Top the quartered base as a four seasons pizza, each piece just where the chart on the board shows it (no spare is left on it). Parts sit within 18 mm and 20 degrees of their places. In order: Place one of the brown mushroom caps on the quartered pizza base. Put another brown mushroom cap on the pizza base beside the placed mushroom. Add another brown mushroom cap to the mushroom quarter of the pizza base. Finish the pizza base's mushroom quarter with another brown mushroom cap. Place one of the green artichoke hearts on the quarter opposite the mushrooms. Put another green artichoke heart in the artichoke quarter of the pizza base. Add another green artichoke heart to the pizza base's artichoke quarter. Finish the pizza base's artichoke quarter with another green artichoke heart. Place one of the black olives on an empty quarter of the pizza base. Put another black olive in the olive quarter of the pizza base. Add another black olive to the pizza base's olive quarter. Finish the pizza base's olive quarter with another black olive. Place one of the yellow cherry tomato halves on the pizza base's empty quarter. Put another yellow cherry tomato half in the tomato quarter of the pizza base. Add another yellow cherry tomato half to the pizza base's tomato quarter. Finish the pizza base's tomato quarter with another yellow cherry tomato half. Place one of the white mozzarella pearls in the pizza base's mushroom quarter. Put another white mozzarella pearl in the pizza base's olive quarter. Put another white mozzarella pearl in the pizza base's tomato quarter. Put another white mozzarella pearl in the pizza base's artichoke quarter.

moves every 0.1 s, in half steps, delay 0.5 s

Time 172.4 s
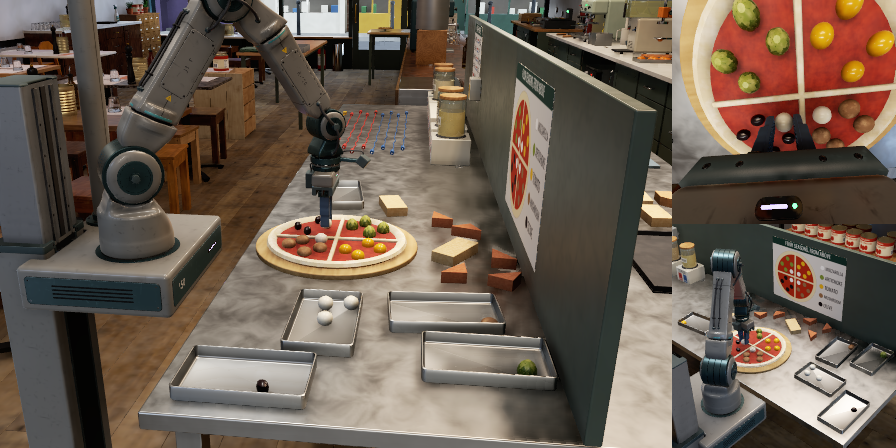C519 R492627614500600500487500401026e444499585

R501500498500500500507
hold
hold
hold
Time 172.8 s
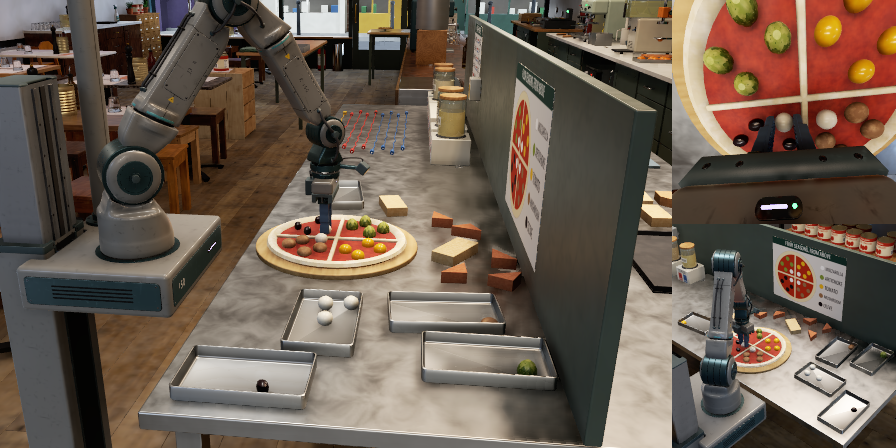C519 R492630614500600500487500401026e446500586

R500496500
R500478500
R499458494
R499440470
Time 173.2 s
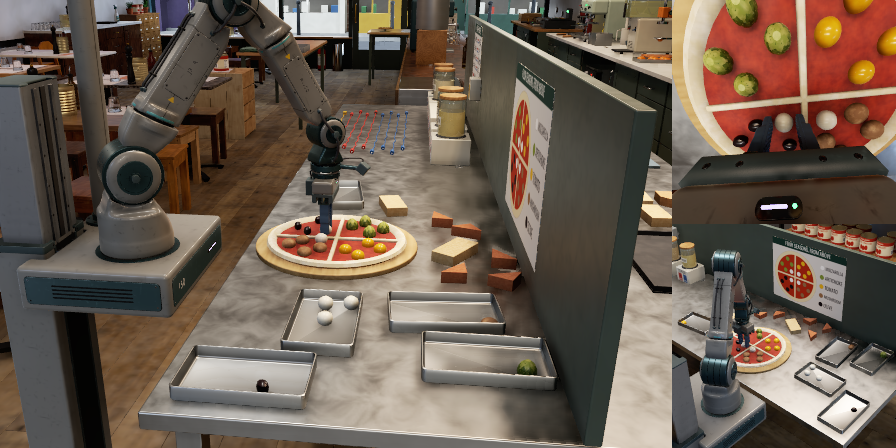C519 R492630614500600500487500401033e446501586

R499434441
R501448413
R501472396500500500507
R502490387
R501498385
